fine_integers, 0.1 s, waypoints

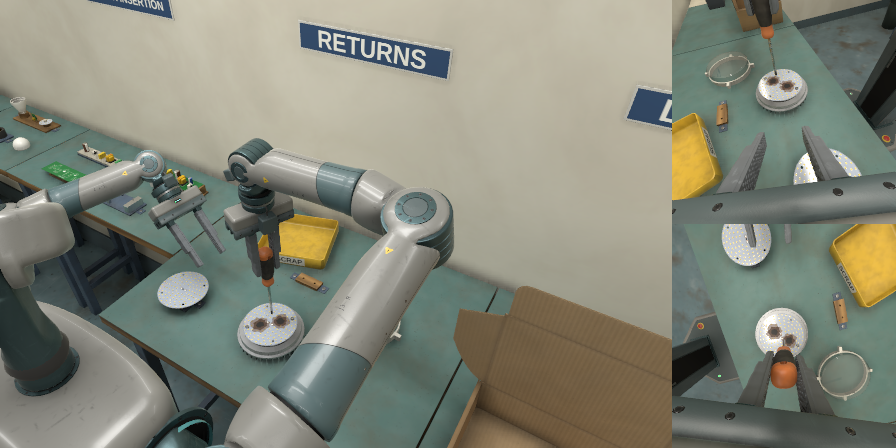R 512 75 231, 0 1 -100, 92 -39 -1, 32. L 541 289 134, -11 -70 -71, -99 16 0, 56. Base. Camera -49 -470 968, 65 42 -63, 54 -84 -1
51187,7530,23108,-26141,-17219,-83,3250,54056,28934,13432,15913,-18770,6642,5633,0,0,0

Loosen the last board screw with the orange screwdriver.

52187,6454,22835,-30843,-5398,51,0,54005,28918,13374,15913,-18771,6642,5633,-37,-54,1
